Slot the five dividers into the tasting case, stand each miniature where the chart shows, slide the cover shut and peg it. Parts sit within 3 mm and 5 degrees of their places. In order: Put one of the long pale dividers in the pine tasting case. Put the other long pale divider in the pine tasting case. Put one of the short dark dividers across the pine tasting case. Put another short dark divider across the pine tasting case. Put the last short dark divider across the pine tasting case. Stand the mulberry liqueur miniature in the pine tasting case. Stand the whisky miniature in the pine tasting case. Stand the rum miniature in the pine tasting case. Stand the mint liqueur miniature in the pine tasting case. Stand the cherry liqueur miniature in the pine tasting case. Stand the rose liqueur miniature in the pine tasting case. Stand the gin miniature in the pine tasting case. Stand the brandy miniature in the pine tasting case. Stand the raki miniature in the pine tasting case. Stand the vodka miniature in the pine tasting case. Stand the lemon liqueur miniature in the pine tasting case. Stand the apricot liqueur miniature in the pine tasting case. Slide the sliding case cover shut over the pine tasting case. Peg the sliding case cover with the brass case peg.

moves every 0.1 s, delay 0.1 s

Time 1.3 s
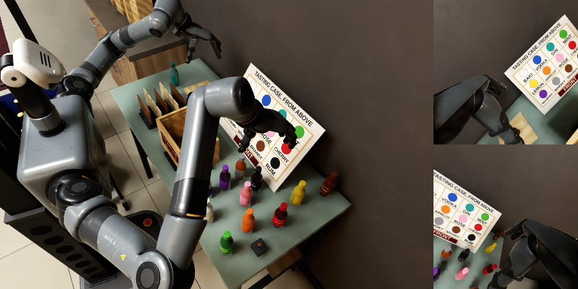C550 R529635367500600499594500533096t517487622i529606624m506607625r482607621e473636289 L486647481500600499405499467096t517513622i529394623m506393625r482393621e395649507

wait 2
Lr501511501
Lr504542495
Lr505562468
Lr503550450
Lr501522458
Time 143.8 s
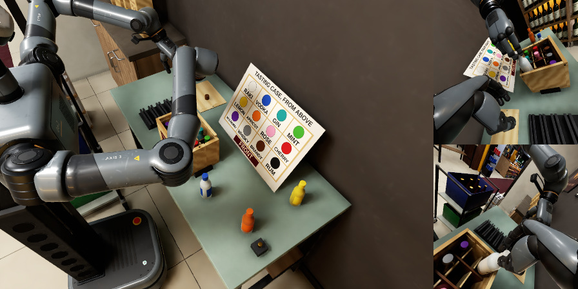C550 R470669451499600501438499578009t517532623i524555624m506560625r486543557e473628346 L455671491499600499413500549034t516479624i526428624m506428624r487460566e348606506

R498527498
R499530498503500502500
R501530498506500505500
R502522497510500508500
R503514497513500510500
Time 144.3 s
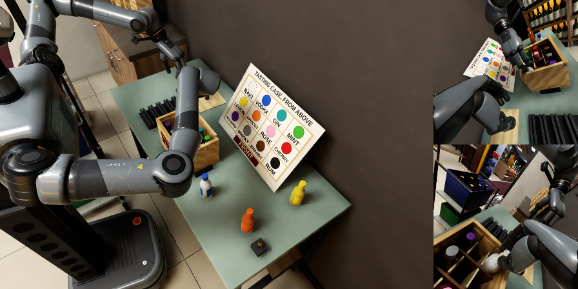C550 R470684450492599510438488578009t517532623i524555624m506561625r486543557e472638342 L455671491499600499413500549034t516479624i526428624m506428624r487460566e348606506

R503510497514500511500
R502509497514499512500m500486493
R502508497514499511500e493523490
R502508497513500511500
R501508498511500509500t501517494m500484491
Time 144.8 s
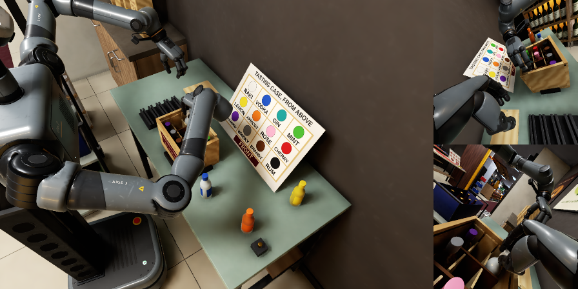C550 R471689449473590534443457570008t517534622i524555624m506563627r486543557e469652336 L455671491499600499413500549034t516479624i526428624m506428624r487460566e348606506

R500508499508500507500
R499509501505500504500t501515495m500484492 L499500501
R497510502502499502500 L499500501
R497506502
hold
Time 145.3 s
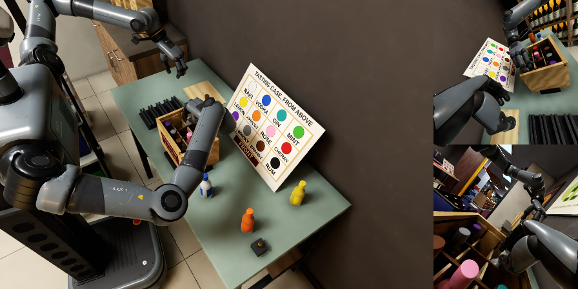C550 R472693448468586540446448567008t517535622i524556624m506564627r486543557e466657336 L455671491499600500413500549034t516479624i526428624m506428624r487460566e348606506

hold
Rt500507498i500496499m500491496
Rt500501500i500499500m500501500
R497500502t500499500i500501500
R497498502t500498500i500501500m500502500
R497489503t500498500i500502500m500503500
R497478502t500501500i500500499m500501500
R499474496t499497500i501507500m500509500r500500501
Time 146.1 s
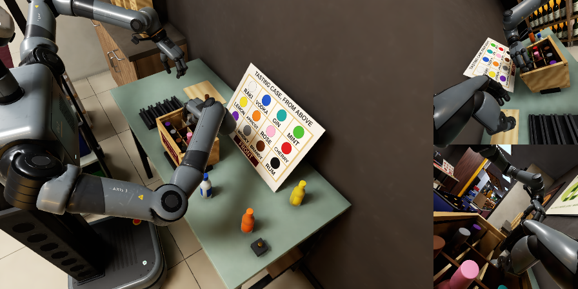C550 R471690449467585541447448566014t518530622i524558625m506565627r486543557e467656335 L455671491499600499413500549034t516479624i526428624m506428624r487460566e348606506

R502479487499500499500t499489501i501514500m500510498r500499505
R507484474496500497500t499489501m500507498r500497506e505485475
R511489461493501495500t500494501m500502498r500498507e505481467
R512493453492501493500r500499505e502482462
R512495450491500493500e499482462 L500500499
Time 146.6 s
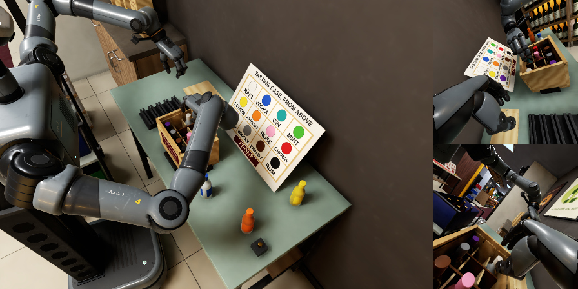C550 R474681436473590535444456570034t517521623i526572625m506573625r487540564e469648321 L455671491499600499413500549034t516479624i526428624m506428624r487460566e348606506

R512495450490500493500r500500502e497480464
R513496450490501492500e495479465
R513497450489501492500m500499500
R513498450489501493500
R513500450490501493500
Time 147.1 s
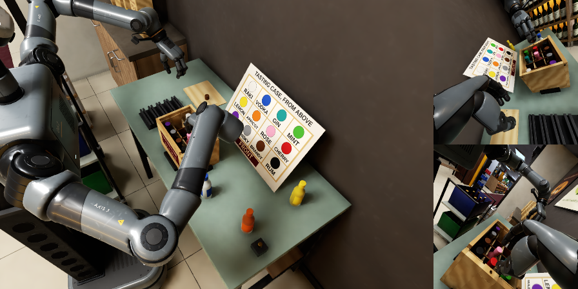C550 R481679407487598518441478578034t517521624i526572625m506572624r487540567e465638301 L455671491499600499413500549034t516479624i526428624m506428624r487460566e348606506

R513503450490500492500
R512507453490500493500e487484476
R511512460491501494500e488486480
R507517474494501496500e493495490
R503518489497500498500e497501496
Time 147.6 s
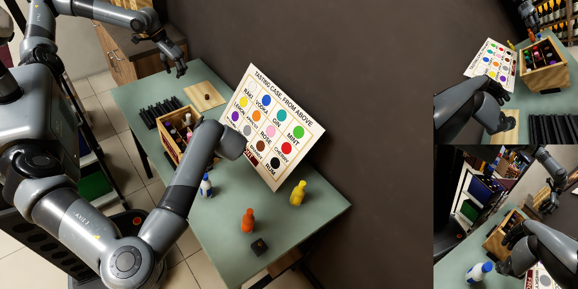C550 R488683382500600501441499581034t517521624i526572625m506572624r487540567e458631289 L455671491499600499413500549034t516479624i526428624m506428624r487460566e348606506

R501511497
hold
R500500500
hold
R500501500
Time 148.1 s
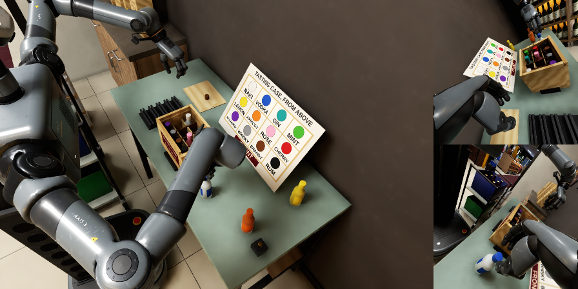C550 R488687380501600500441501581034t517521624i526572625m506572624r487540567e458631289 L455671491499600499413500549034t516479624i526428624m506428624r487460566e348606506

R499508500
R497515500499500501500t500503500i500497500m500497500
R498517500t500505500i500495500m500495500
R500515501t500505500m500495500
R500509501t500505500i500495500m500495500
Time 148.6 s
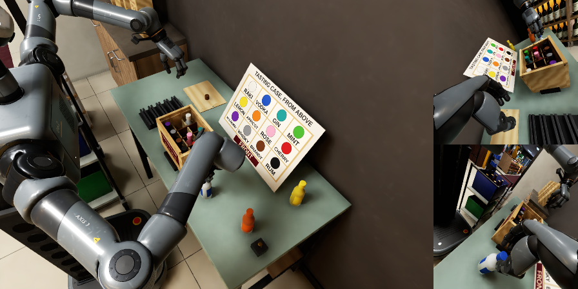C550 R488693380500600499441501581027t517525624i525568625m506568625r487540567e458634290 L455671491499600499413500549034t516479624i526428624m506428624r487460566e348606506

Rt500504500i500495500m500495500
Rt500504500i500495500m500495500
Rt500504500i500495500m500495500
Rt500505500i500495500m500495500
Rt499500500i500495500m500500499
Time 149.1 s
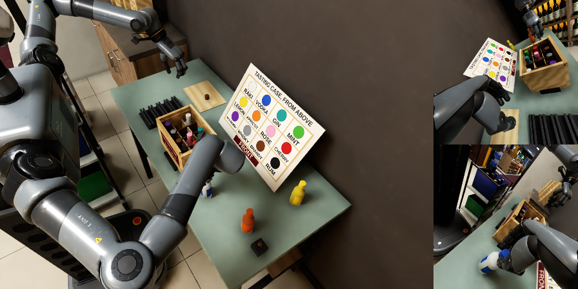C550 R487695380500600499441501581015t517530624i525561625m506562625r487540567e458635290 L455671491499600499413500549034t516479624i526428624m506428624r487460566e348606506

Ri499494500m500501500
Rt501510497i500497498m500495498r500500499
Rt502517495i500495497m500492497r500500497
Ri500496498
R500497500t502516495i500494498m500492497r500500497
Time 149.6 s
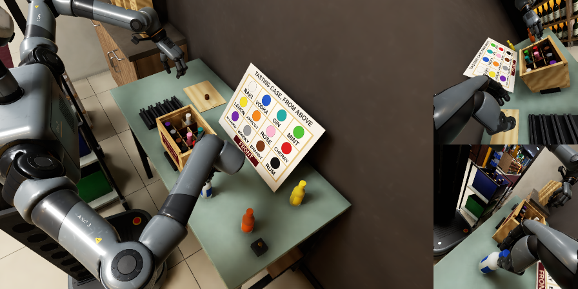C550 R488695380500600499441501581012t517532623i525558624m506561625r487540564e458635290 L455671491499600499413500549034t516479624i526428624m506428624r487460566e348606506

R499487500r500500497
R499474501r500500497
R498461504r500500497
R497451509501499500500t501516495m500490496r500500497
R495449516t501518494i499492497e508484510
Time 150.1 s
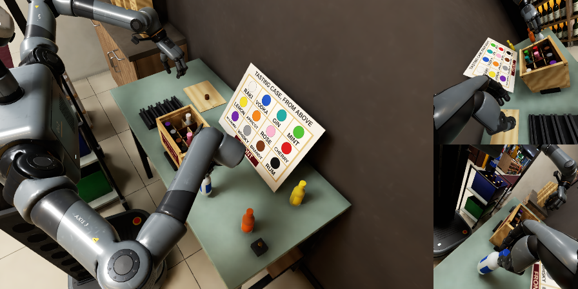C550 R487682382500600499441501580011t517532623i525559624m506561625r487540560e458630290 L455671491499600499413500549034t516479624i526428624m506428624r487460566e348606506

R494451523t502520494i499491497m500489495r500501498e511486514
R493456530500499501500t502521493m500488495e515490522
R491461536r500501499e518491528
R490467542501499500500t502520493r500501499
R489472545
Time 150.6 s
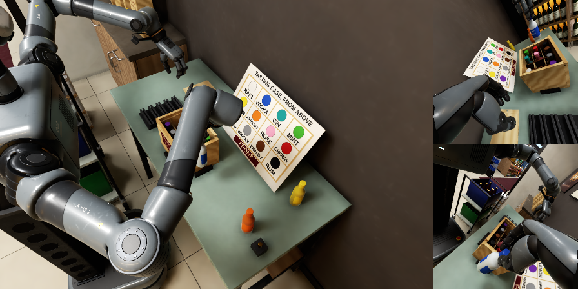C550 R483656400500600500439500579011t517533623i525558624m506561625r487542557e467624303 L455672491499600499413500549034t516479624i526428624m506428624r487460566e348606506

R488477548
R488482550501499500500
R488485551e511492546
R488490551e507492545
R489501548501500500500e503497540
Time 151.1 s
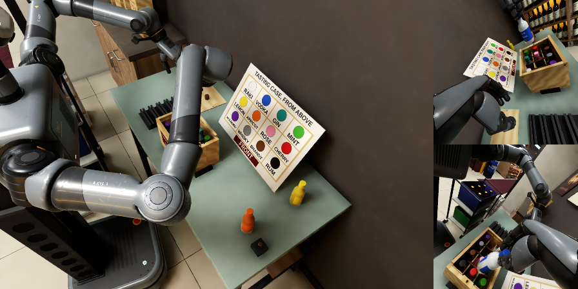C550 R478647425500600500438499579011t517533623i525558624m506561625r487542557e474620327 L455671491499600500413500549034t516479624i526428624m506428624r487460566e348606506

R490513541
R495526526501499500500
R499536511
R501535502
R500525499
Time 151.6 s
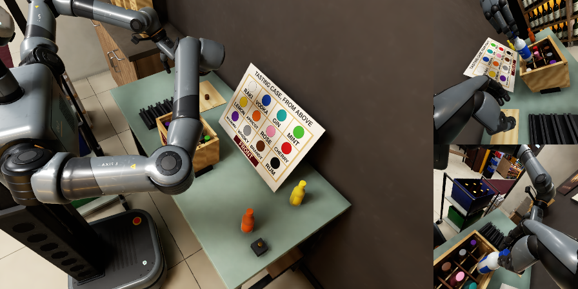C550 R475659440499600501437499578011t517533623i525558624m506561625r487542557e474626338 L455671491499600499413500549034t516479624i526428624m506428624r487460566e348606506

R499512499
R499503500
hold
hold
R504500500m500487494r500501499
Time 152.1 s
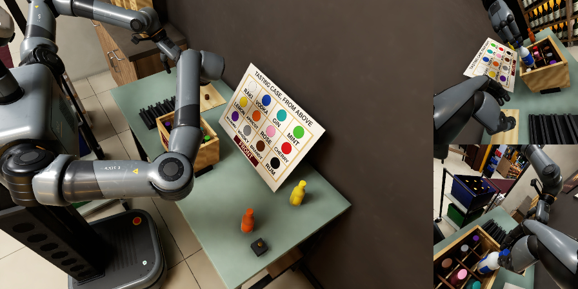C550 R475664440499600501437499578011t517533623i525558624m506561625r487542557e474628337 L455671491499600499413500549034t516479624i526428624m506428624r487460566e348606506

R507502501
R506505502
R504508502e500499502
R502511500
R500515499
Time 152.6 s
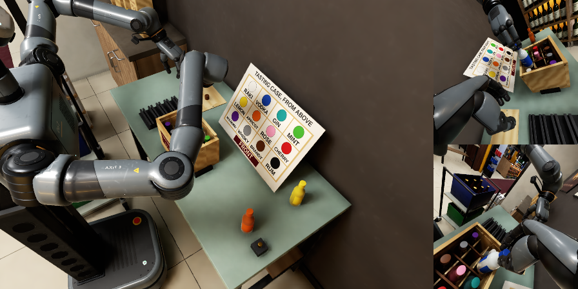C550 R477667441499600501437499578010t517533623i525558624m506561625r486543556e474629338 L455671491499600499413500549034t516479624i526428624m506428624r487460566e348606506

R499525498
R499533498
R499537498
R499536499500500499500
R499528500
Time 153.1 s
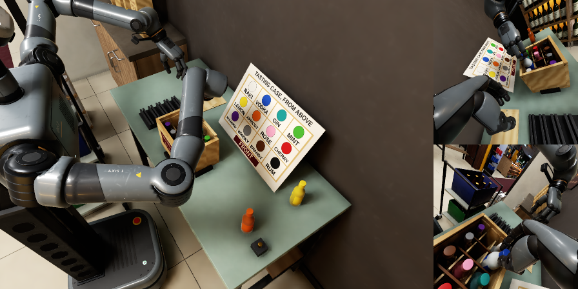C550 R477684440499600501437499578010t517533623i525558624m506561625r486543556e473638337 L455671491499600499413500549034t516479624i526428624m506428624r487460566e348606506

R499519500499500499500e499504502
R500513500
R500510500
R500506499
hold
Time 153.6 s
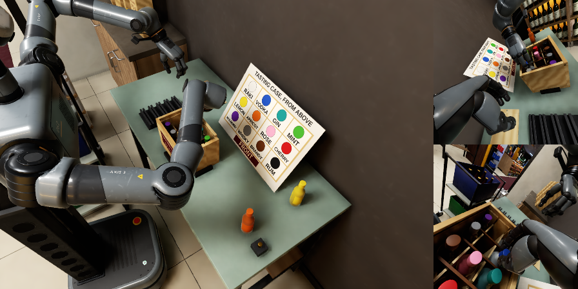C550 R477693440500600500437500578010t517533623i525558624m506561625r486543556e472640338 L455671491499600499413500549034t516479624i526428624m506428624r487460566e348606506

hold
R500501500
Rt501515495i500493497m500490495
Rt500505499i500498500m500496499
Rt500499500i500501500m500501500
Rt500499500i500502500
R500499500t500499500i500502500m500502500
R500489500t500498500i500503500m500502500
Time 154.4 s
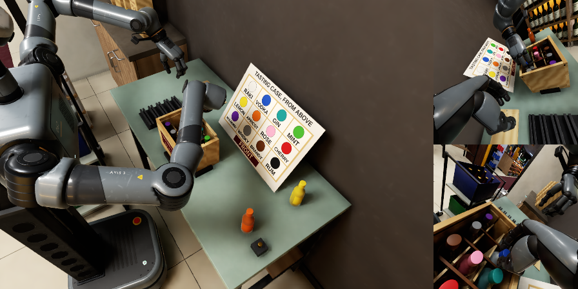C550 R477693440500600500437500578015t517530624i525560625m506563625r486543556e472640338 L455671491499600499413500549034t516479624i526428624m506428624r487460566e348606506

R501478499m500502500
R504471496500501500500t500493500i501509500m500507500r500499503
R510471492500503500500t500492500i501510500m500509500r500499505
R522478485500508500500t500494500m500507500r500499505
R532488478500514501500r500499505e501490476
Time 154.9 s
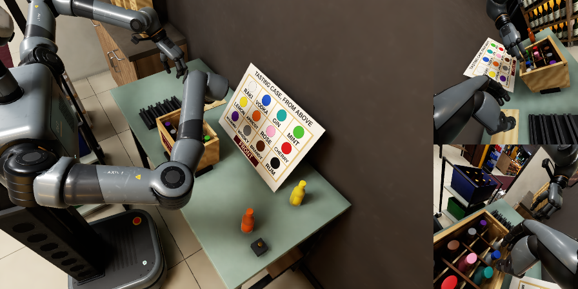C550 R484679435501600500445500583033t517522624i526571625m506572625r487542561e473634334 L455671491499600499413500549034t516479624i526428624m506428624r487460566e348606506

R535494475500517501500r500499505
R534496475500518500500r500499505
R533498476500519500500
R533499477500519500500
R533501477500518499500
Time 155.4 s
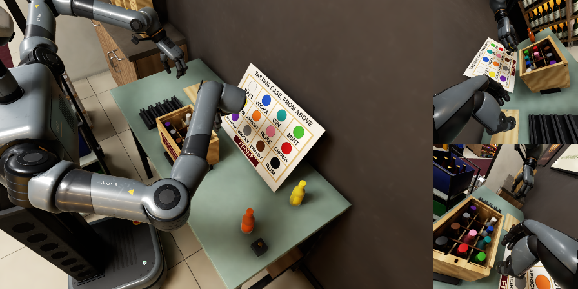C550 R501678423500600500474500596034t517521624i526572625m506573625r487540567e472632320 L455671491499600499413500549034t516479624i526428624m506428624r487460566e348606506

R533502477500518500500
R534501477500519500500
R534501476500519499500e496495484
R533502476500518500500e497493487
R533502477500518500500
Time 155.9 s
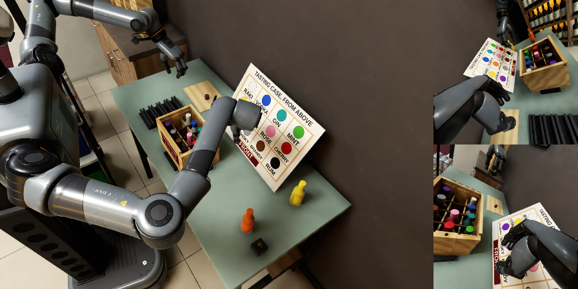C550 R519679410500600500509500600035t517521624i526572625m506573625r487540567e470630311 L455671491499600499413500549034t516479624i526428624m506428624r487460566e348606506

R534502477500519499500
R533502476500519500500
R533501476500518500500
R533501477500518499500
R533502477500519499500
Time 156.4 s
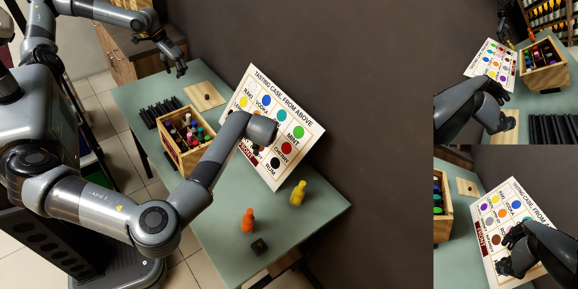C550 R537680396501600500543500590035t517521624i526572625m506573625r487540567e469629307 L455671491499600499413500549034t516479624i526428624m506428624r487460566e348606506

R533502476500519500500
R534502476500518500500
R534503477500518499500e502496504
R533503477500519499500e502498505
R533503477500519500500e502502508
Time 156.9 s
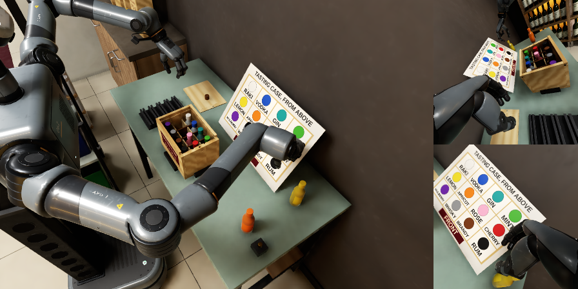C550 R556681383501600500572499569035t517521624i526572625m506573625r487540567e469629309 L455671491499600500413500549034t516479624i526428624m506428624r487460566e348606506

R532506478500516500500e504503512
R530507479499513500500
R522510485499508499500
R512512492500504499500
R504509497
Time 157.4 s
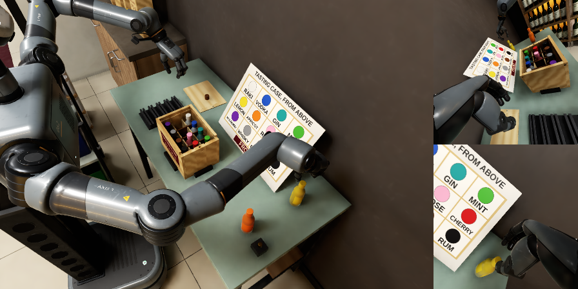C550 R569686373500600500585500553035t517521624i526572625m506573625r487540567e471631315 L455671491499600499413500549034t516479624i526428624m506428624r487460566e348606506

hold
hold
hold
hold
R498508499
R497516498t500504500i500498500m500496500
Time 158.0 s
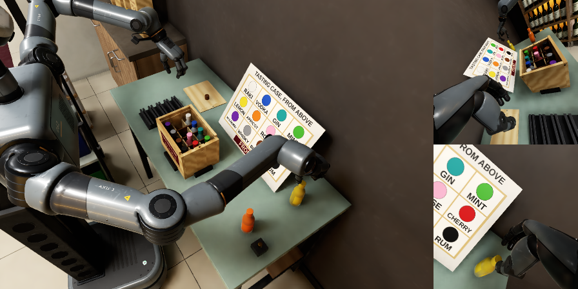C550 R569688373501600500585499553035t517521624i526572625m506573625r487540567e471632315 L455671491499600499413500549034t516479624i526428624m506428624r487460566e348606506

R498519498499500500500t500506500i500496500m500494500
R499516499t500506500i500496500m500494500
R499509500t500505500i500495500m500494500
Rt500504500i500495500m500494500
R500500500t500505500i500495500m500494500
